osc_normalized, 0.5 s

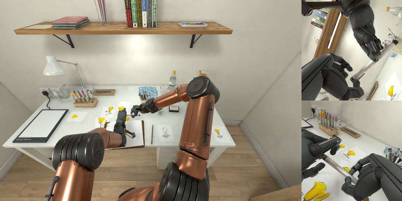R 507 -340 138, 21 54 -81, 89 -45 -7, 0, tips 15 28 91, 16 44 92, 5 38 52, -9 37 47. L 532 -296 168, 69 -38 -61, -36 56 -75, 14, tips 14 -21 91, 15 -57 91, 5 -37 62, -8 -33 56. Camera 39 -59 769, 52 -52 -68, -71 -71 0

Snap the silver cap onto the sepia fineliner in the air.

[0.000, 0.000, 0.000, 0.000, 0.000, 0.000, 1.00, 0.000, 0.000, 0.000, 0.000, 0.000, 0.000, 0.000, 0.000, 0.000, 0.000, 0.000, 0.000, -0.046, -0.023, 0.014, 0.083, -0.100, 0.109, 0.65, 0.000, 0.000, 0.000, 0.000, 0.000, 0.000, 0.000, 0.000, 0.000, 0.000, 0.000, 0.000]
